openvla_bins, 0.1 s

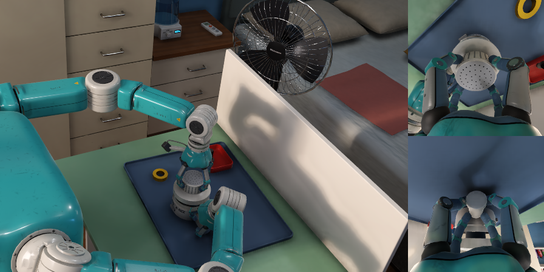R -5 247 1588, -33 36 87, -86 -50 -11, 32, tips 0 -23 123, 25 0 123, 0 22 122, -22 0 122. L -31 126 1589, -12 78 62, -62 -54 57, 62, tips 0 37 122, 38 0 123, 0 -38 123, -38 0 122. Base. Camera 2002, 12 -78 -62

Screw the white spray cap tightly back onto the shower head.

128 128 128 128 128 128 34 128 128 128 128 128 128 128 128 128 128 128 128 127 131 131 128 128 128 95 128 128 128 128 128 128 128 128 128 128 128 128 128 128 128
